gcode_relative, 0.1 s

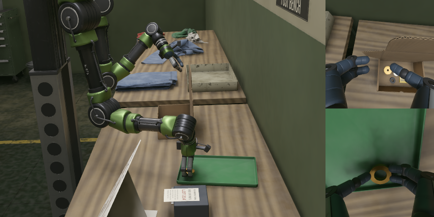R 467 -338 9, 0 0 -100, -21 -98 0, 35, tips 0 -26 127, 12 25 130, -12 27 131. L 458 249 265, 58 1 -82, -1 -100 -2, 40, tips 0 29 129, 12 -28 130, -12 -28 131. Base. Camera 424 -1780 819, -3 94 -35, 100 2 -5

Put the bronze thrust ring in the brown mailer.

T1 G91 G1 X0.2 Y0.4 Z0.8 A0.0 B0.0 C0.0 S20.0
T2 G91 G1 X-0.4 Y0.0 Z0.2 A0.0 B0.0 C0.0 S40.7
